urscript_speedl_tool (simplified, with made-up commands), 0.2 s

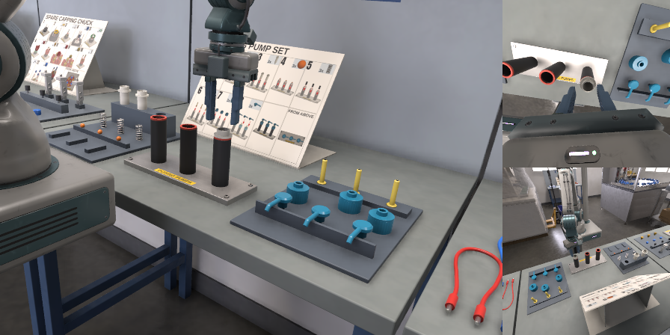R -40 193 769, -1 100 0, 94 1 -35, 40. Base. Camera 339, 3 36 93, 100 -8 0

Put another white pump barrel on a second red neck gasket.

speedl(in_tool([0.087, -0.126, -0.087, 0.00, 0.00, 0.00]), a=5)
rq_move(161)
set_base([0.000, 0.000, 0.00])
